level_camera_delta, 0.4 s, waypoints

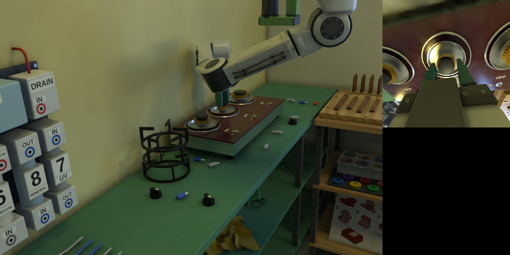R 106 525 1620, 0 100 0, 52 0 86, 50. Base. Camera 658, -2 37 93, 100 6 0

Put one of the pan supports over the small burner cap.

R499484499500500500500 B500500500
